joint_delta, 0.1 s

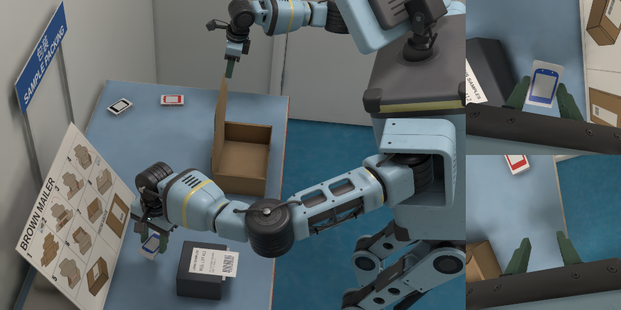R joints 89 38 -64 74 67 -90 20, 617 -296 133, 14 2 -99, 19 -98 1, 45. L joints 95 45 -82 67 76 -83 98, 596 395 85, 4 8 -100, 97 -25 1, 45. Torso joints 458. Base. Camera 122 1396 1435, 20 -70 -69, -95 -30 3

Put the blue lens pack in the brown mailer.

R501501501502500499501500 L528509503517511469504496 T499 B500500500
